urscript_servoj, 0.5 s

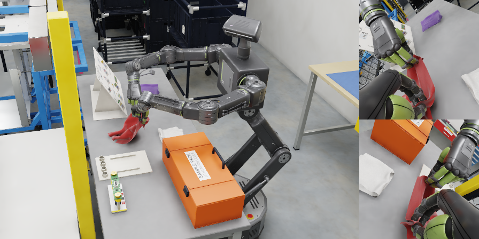R joints 83 25 -77 67 107 -70 -50, 566 -60 124, 1 0 -100, 6 100 0, 0, tips 16 43 122, 24 58 125, 6 57 124, -10 43 56, -22 42 51. L joints 92 30 -93 71 119 -61 -48, 564 81 129, 0 -1 -100, -15 99 -1, 0, tips 16 -44 122, 23 -58 125, 7 -56 124, -10 -43 56, -22 -42 51. Torso joints 419. Base. Camera 838 1737 1257, -23 -80 -55, -97 25 3
servoj([1.4420, 0.4430, -1.3471, 1.1680, 1.8653, -1.2304, -0.8667]) # right
rq_move(255) # right
set_thumb([0.016, 0.043, 0.122]) # right
set_index([0.024, 0.058, 0.125]) # right
set_middle([0.006, 0.057, 0.124]) # right
set_ring([-0.010, 0.043, 0.056]) # right
set_little([-0.022, 0.042, 0.051]) # right
servoj([1.6008, 0.5305, -1.6312, 1.2381, 2.0816, -1.0624, -0.8437]) # left
rq_move(255) # left
set_thumb([0.016, -0.044, 0.122]) # left
set_index([0.023, -0.058, 0.125]) # left
set_middle([0.007, -0.056, 0.124]) # left
set_ring([-0.010, -0.043, 0.056]) # left
set_little([-0.022, -0.042, 0.051]) # left
set_torso([0.419])
set_base([0.000, 0.000, 0.0000])

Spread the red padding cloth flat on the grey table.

servoj([1.5027, 0.4162, -1.3154, 1.1171, 1.8805, -1.3027, -0.8562]) # right
set_thumb([0.017, 0.058, 0.116]) # right
set_index([0.022, 0.051, 0.122]) # right
set_middle([0.006, 0.050, 0.121]) # right
set_ring([-0.010, 0.042, 0.056]) # right
set_little([-0.021, 0.042, 0.051]) # right
servoj([1.6498, 0.5022, -1.5935, 1.1893, 2.0967, -1.1411, -0.8330]) # left
set_thumb([0.018, -0.058, 0.116]) # left
set_index([0.022, -0.050, 0.121]) # left
set_middle([0.006, -0.050, 0.121]) # left
set_ring([-0.011, -0.042, 0.056]) # left
set_little([-0.021, -0.041, 0.051]) # left
set_base([0.000, 0.000, -0.0001])
